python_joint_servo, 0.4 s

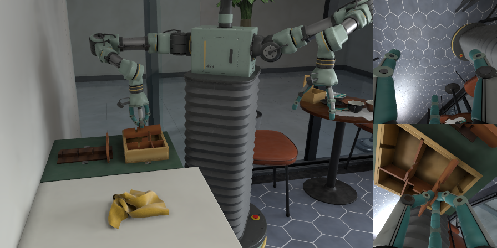R joints 95 68 -116 134 -124 82 11, 328 -290 105, -2 9 -100, -85 -53 -3, 0, tips 0 -10 146, 5 6 145, -6 6 144. L joints -11 117 4 121 -94 83 -83, 346 428 262, 0 0 -100, 0 -100 0, 142, tips 0 82 147, 71 -41 147, -71 -41 147. Torso joints 402. Base. Camera 1609 361 641, -89 -30 -35, -33 95 0
right.servo_j([1.658, 1.192, -2.021, 2.342, -2.163, 1.427, 0.194])
right.gripper.move(0.000)
right.move_thumb(0.000, -0.010, 0.146)
right.move_index(0.005, 0.006, 0.145)
right.move_middle(-0.006, 0.006, 0.144)
left.servo_j([-0.192, 2.041, 0.073, 2.113, -1.646, 1.451, -1.442])
left.gripper.move(0.142)
left.move_thumb(0.000, 0.082, 0.147)
left.move_index(0.071, -0.041, 0.147)
left.move_middle(-0.071, -0.041, 0.147)
torso.move(0.402)
base.move(0.000, 0.000, 0.000)

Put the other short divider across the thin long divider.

right.servo_j([1.589, 1.130, -2.054, 2.367, -2.332, 1.436, 0.324])
right.gripper.move(0.016)
right.move_thumb(0.000, 0.011, 0.133)
right.move_index(-0.017, -0.010, 0.126)
right.move_middle(0.015, -0.009, 0.127)
left.servo_j([-0.193, 2.042, 0.073, 2.113, -1.646, 1.451, -1.442])
